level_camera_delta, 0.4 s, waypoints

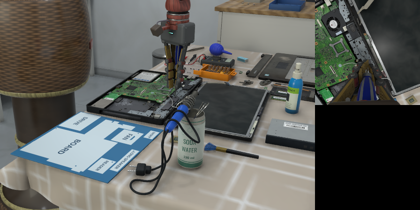R 58 386 1096, 0 100 0, 70 0 -71, 11. Base. Camera 457, 0 39 92, 100 -1 0

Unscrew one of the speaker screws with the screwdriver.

R500500499500600500491 B500500500
